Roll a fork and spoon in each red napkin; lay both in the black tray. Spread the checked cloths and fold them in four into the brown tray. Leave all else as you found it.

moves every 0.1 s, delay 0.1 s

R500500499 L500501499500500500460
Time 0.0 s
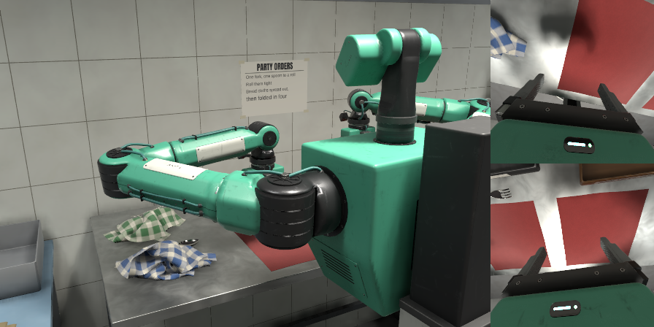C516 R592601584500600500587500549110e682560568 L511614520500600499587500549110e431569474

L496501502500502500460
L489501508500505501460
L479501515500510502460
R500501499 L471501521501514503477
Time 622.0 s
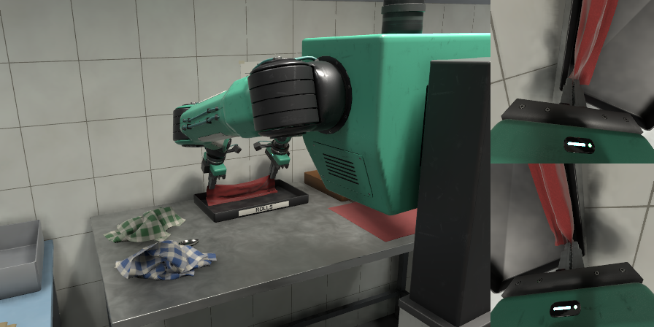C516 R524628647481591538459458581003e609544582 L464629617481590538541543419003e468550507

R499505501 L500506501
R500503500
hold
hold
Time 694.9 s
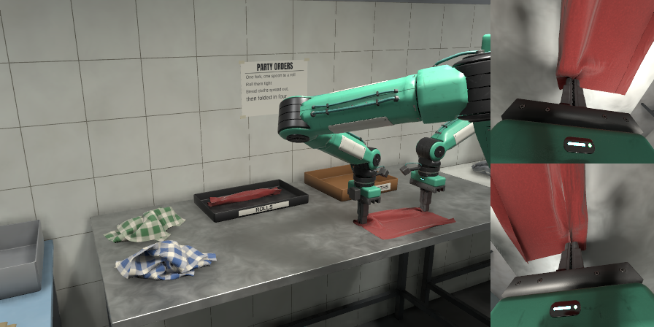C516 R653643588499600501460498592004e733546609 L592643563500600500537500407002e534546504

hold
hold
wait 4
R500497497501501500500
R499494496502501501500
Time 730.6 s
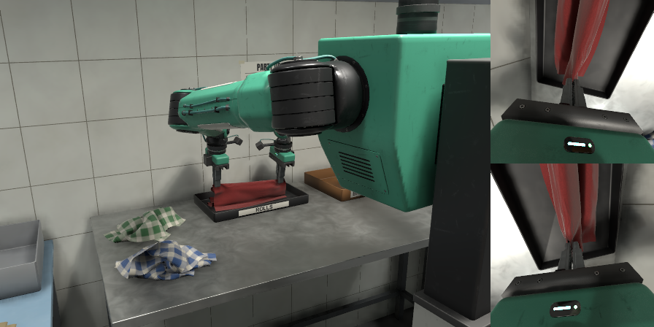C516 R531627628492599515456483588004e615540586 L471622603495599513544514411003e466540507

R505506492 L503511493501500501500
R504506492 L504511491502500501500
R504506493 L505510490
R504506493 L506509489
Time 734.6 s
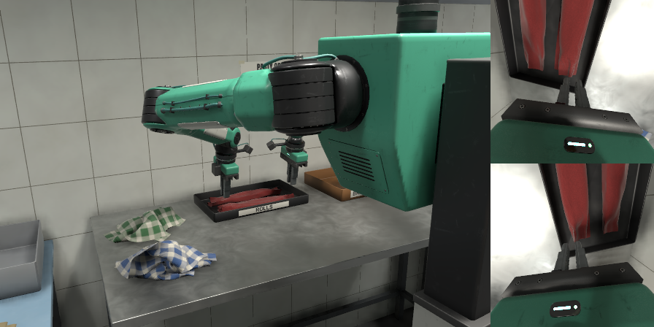C516 R540624614493599514456484588013e629534589 L479625585493599515544516412012e452537495

R514489477496500498500 L504489478497500498500e490490490
R514490477496500498500 L505489478497500498500
R513490477497500498500 L505489478496500498500
R513489477497500498500 L504489479496500498500
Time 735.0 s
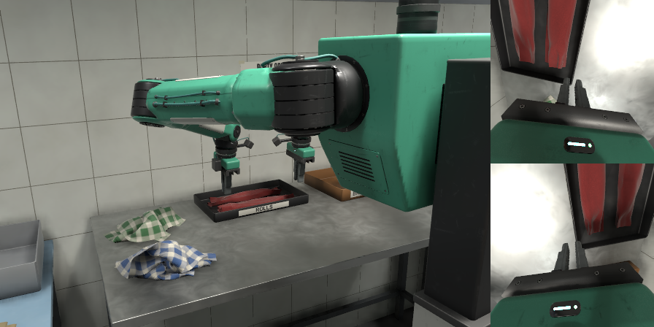C516 R545619605495599509455490589013e634530589 L481620577496599510544511411012e448532490

R513489477497500498500e511492500 L505489479496500498500
R514490477496500498500e511492500 L505489478496500499500
R514490477496500498500e510493500 L505489478497500499500
R513491478497500498500e510494500 L504490478497500498500
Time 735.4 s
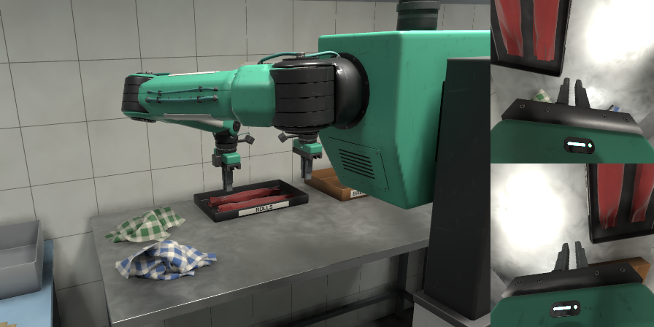C516 R551613594498600504455496589013e639527589 L483614567498600504545505411012e444529486

R510491482498500499500e508493500 L503490483497500498500
R508494487498500499500e504496500 L503494487
R505497494e502498500
Re500500500 L501500498499500500500
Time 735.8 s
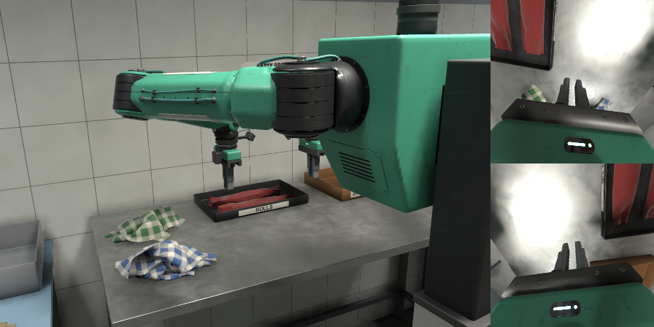C516 R555610586500600501455499589013e643525589 L484610560500600501545500411012e441527481

R500501499
hold
hold
hold
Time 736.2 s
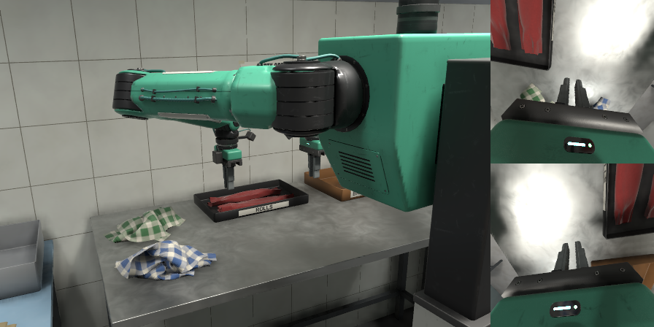C516 R556609586500600500455501589013e643525589 L485610559501600500545499410012e441527481

R500500497 L497501492500500500518
R500501495 L494502484
R499500493 L490502475
R499500491 L487503469e486498473
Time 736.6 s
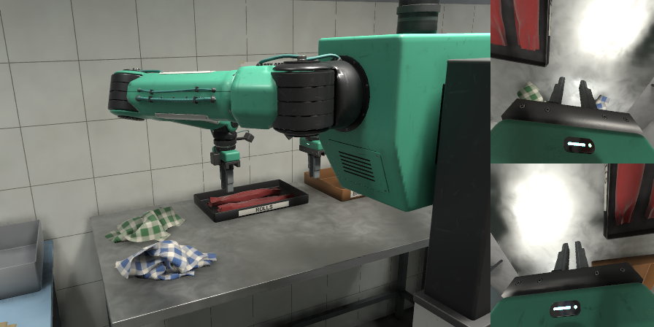C516 R556609585500600500455500589013e643525589 L483610556500600500545499411030e439527479

R499500490 L485504466e485497469
R499501489 L486504466e486496469
R500501490 L486504466
R500500490 L486503467
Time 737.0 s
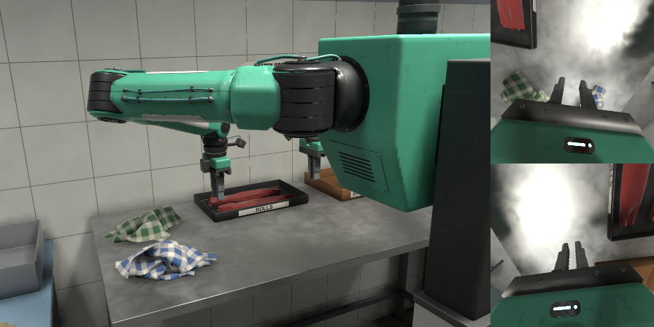C516 R555609580500600500455500589013e642525589 L476611541501600500545500410030e433526466

R499500490 L486503467
R499501490 L486504466
R499501490 L486505466
R499500490 L487505467
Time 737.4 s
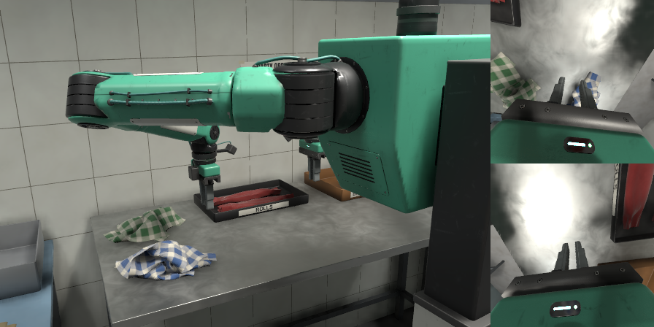C516 R555609576500600500455500589013e641525589 L470613527500600500545500410030e428526451

R499500490 L487507467e495498467
R500500490 L487510468500500500500
R500501490 L487511468
R500502491 L488512469
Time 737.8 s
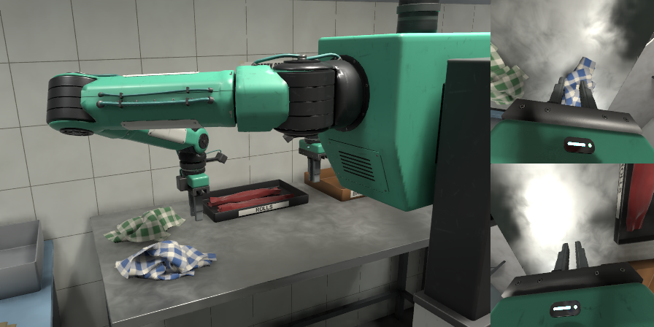C516 R554609572500600500455500589013e640525589 L463616513501600500545500410030e426526437

R500501493 L491509475
R500500494 L494507482
L497504490500500500500
R501501499
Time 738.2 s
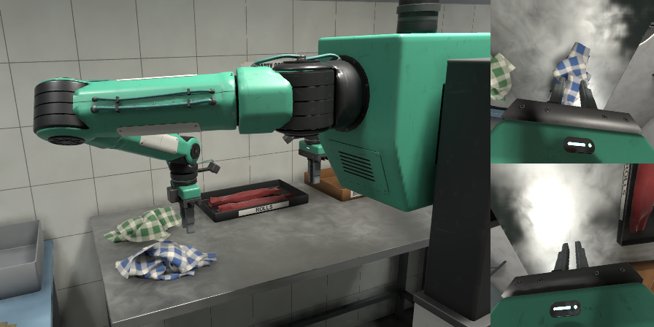C516 R553609570500600500455501589013e639525589 L459620503501600500545500410030e426527425

hold
hold
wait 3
L501501500
hold
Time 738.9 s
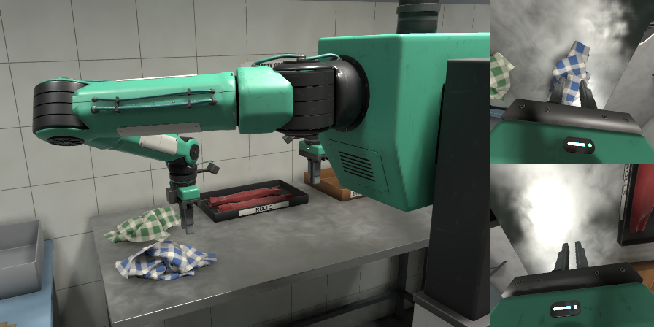C516 R553609570500600499455501589013e639525589 L459620503501600500545499410030e426527424

hold
hold
L507503500500499500510
L514507500
L521511500500499500500
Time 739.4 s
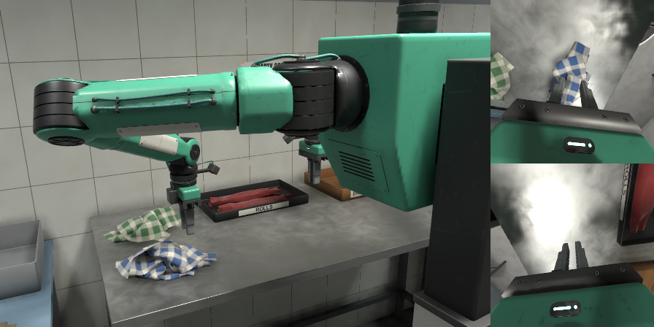C516 R553609570500600499455501589013e639525589 L460620503501600500545499411039e426528425

L526514500500498500500
L529516500500497500500e501508522
L528515500e501506522
L523512500500498500500
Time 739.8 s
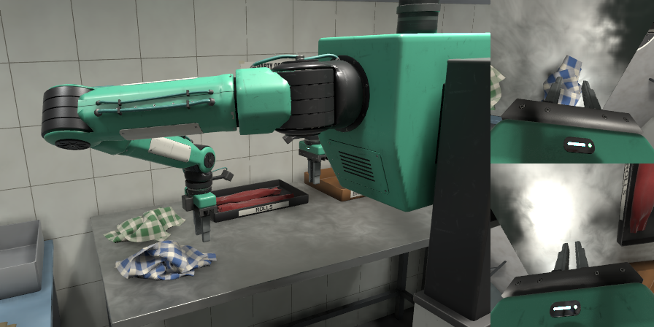C516 R553609570500600500455501589013e639525589 L470626503501600500548499412040e426531432

L517509500
L509505499
hold
hold
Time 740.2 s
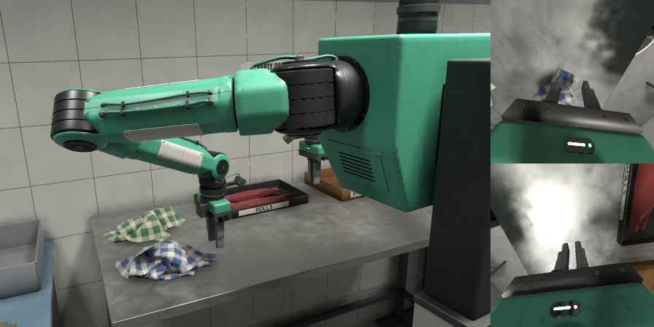C516 R553609570500600499455501589013e639525589 L478630503501600500549499413040e426533438

hold
L500507501500505500496
L499513502500510500500
L499516501500511500496
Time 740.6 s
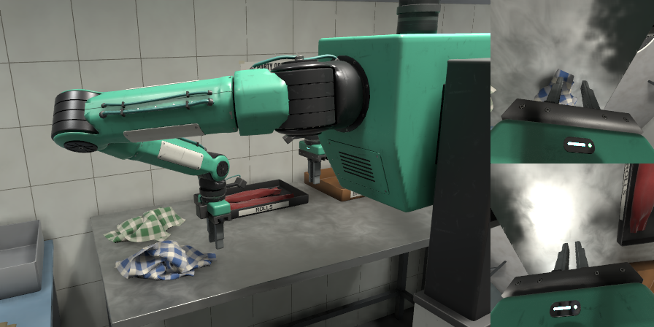C516 R554609570500600499455501589013e639525589 L478631504501600499545499411036e427534438

L499516501501511500500
L499516502501512500500
L499515501500511500500
L500512501500507500500
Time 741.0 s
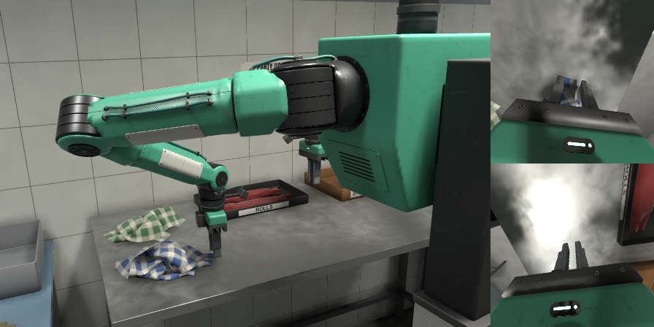C516 R553609570500600499455501589013e639525589 L477638505501600500528499404032e427536441

L500509500
L501508499500500500497
L501508499
L501508500
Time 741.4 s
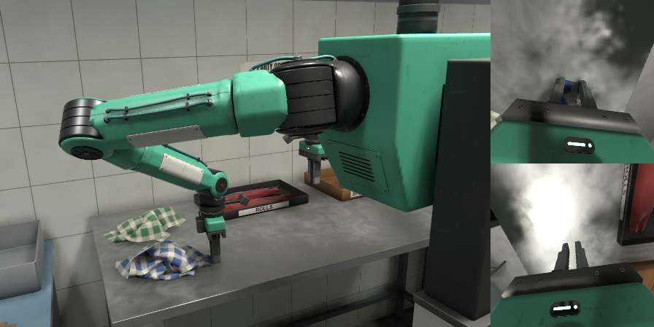C516 R553609570500600499455501589013e639525589 L477642505501600499525499403029e428538442

L501508500
hold
L500502499
hold
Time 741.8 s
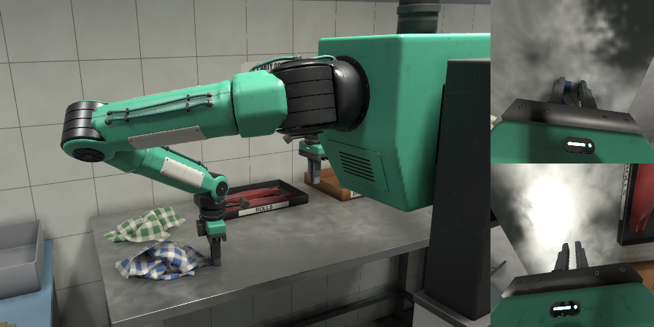C516 R554609570500600499455501589013e639525589 L477644505501600499525499403029e428540443

hold
L500502499500500500497
hold
hold
L501502498500500500497
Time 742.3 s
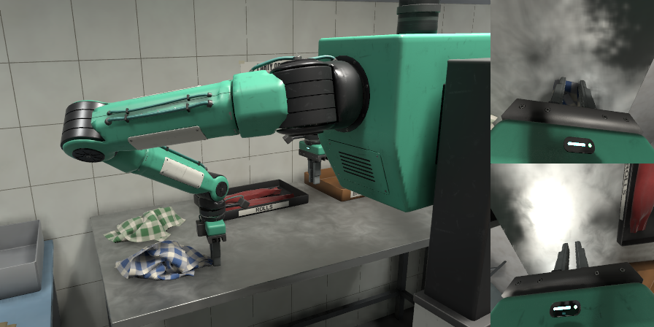C516 R554609570500600499455501589013e639525589 L477644505501600500525500403027e428540443

hold
L501502499500500500497
hold
L501502499499500500497
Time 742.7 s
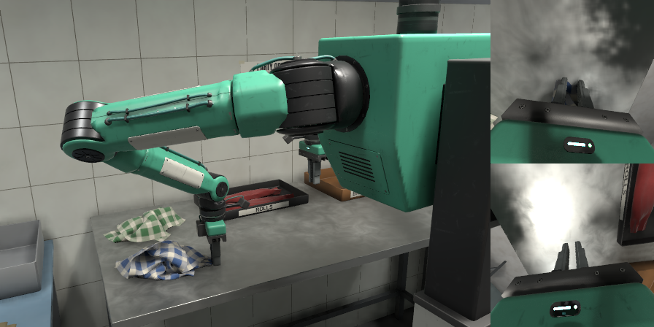C516 R554609570500600499455501589013e639525589 L477644505501600500525500403021e428540443

hold
L500502498500500500497
hold
L501502498500500500497
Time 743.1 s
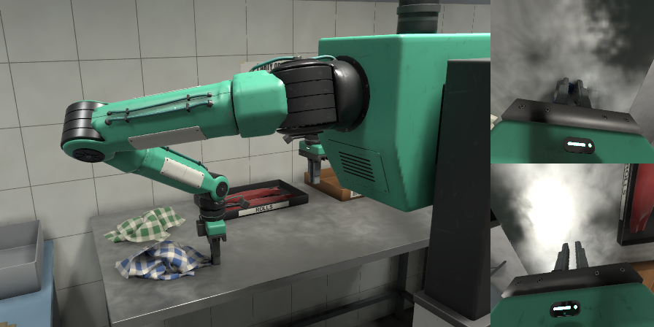C516 R554609570500600499455501589013e639525589 L477644505501600500525500403015e428540443

hold
L501502499499500500497
hold
L500502499500500500497
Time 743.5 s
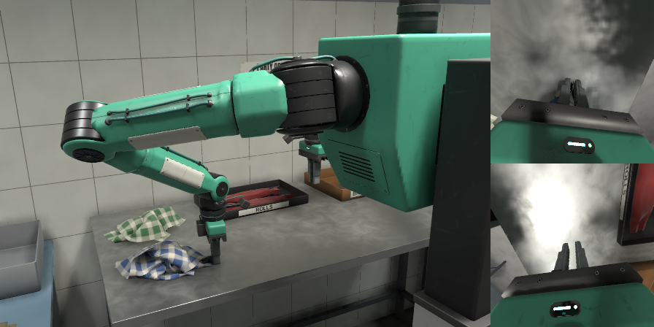C516 R554609570500600499455501589013e639525589 L477644505500600500525500403009e428540443

hold
hold
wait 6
L501502499500500500497
hold
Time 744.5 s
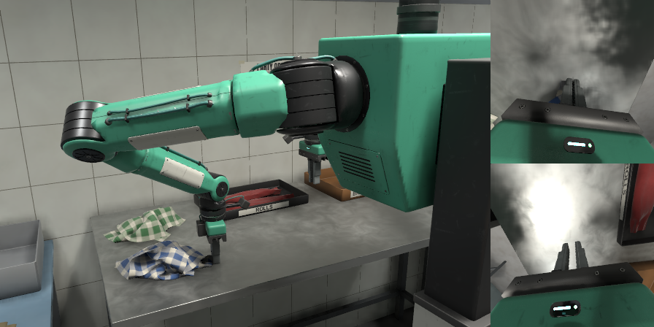C516 R554609570500600499455501589013e639525589 L477644505500600500525500403003e428540443

hold
L500502499500500500506
hold
L501502499500500500506
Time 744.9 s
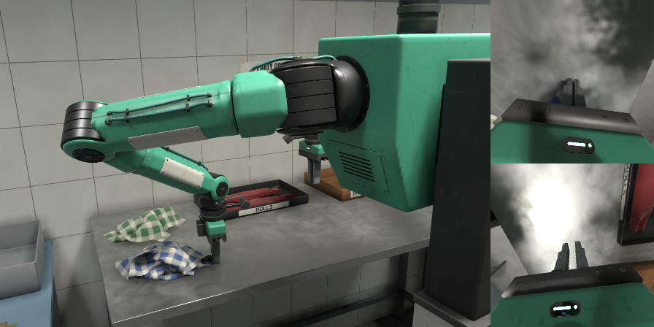C516 R554609570500600499455501589013e639525589 L477644505500600500525500403002e428540443

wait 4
L501498499
L502495499
L503490501e499492502
L503486501
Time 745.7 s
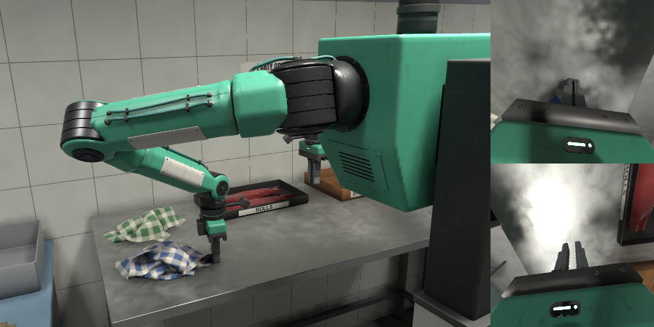C516 R553609570500600499455501589013e639525589 L477643505500600500525500403002e428539443

L504485501
L504486501
L503488501
L503492501
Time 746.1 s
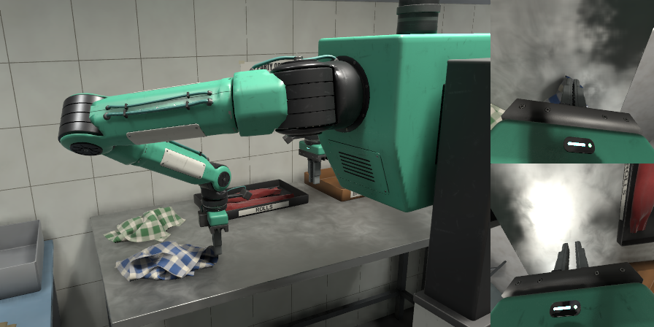C516 R554609570500600499455501589013e639525589 L478637506500600500525500403002e427536443

L502496500
hold
hold
hold
